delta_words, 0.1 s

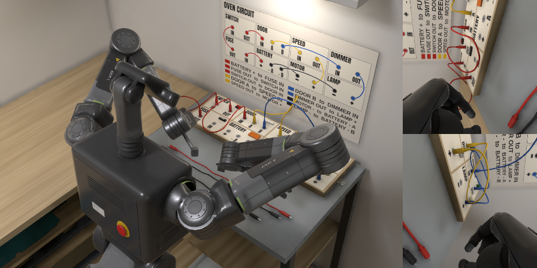R 204 1090 986, 52 73 -45, 64 1 77, 4, tips 15 33 125, 15 61 125, 6 44 74, -10 40 66, -22 39 60. L -136 1090 1290, -50 73 47, -71 -2 -71, 4, tips 15 -33 125, 16 -61 126, 6 -44 75, -10 -40 66, -22 -39 59. Base. Camera 1186, -3 65 76, 100 5 0

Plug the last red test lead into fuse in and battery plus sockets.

R left 4 down 26 near 7 tipnear 4 cw 1 tipright 7 close 1t500500500i500500500m500500500r500499501l500500499 L left 14 down 27 away 2 tipaway 6 ccw 2 tipleft 4 close 1t500500500i500500500m500500500r500500500l500500500 B500500500
